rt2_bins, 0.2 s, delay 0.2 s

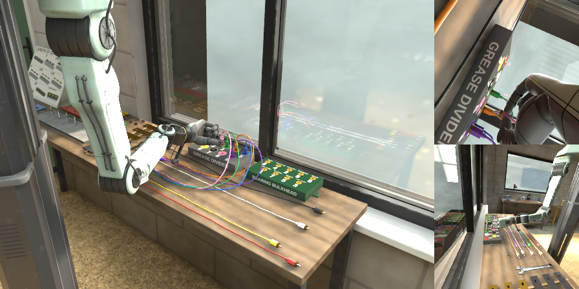R 500 461 94, 95 -18 -25, 18 98 1, 0, tips 22 42 129, 25 68 132, 8 54 76, -14 51 68. Base. Camera 182 -883 742, 19 88 -44, 98 -21 0

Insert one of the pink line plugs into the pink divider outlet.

0 128 128 128 128 128 128 255 128 122 132 127 133 132 128 128 128 128 128 128 128 128 128
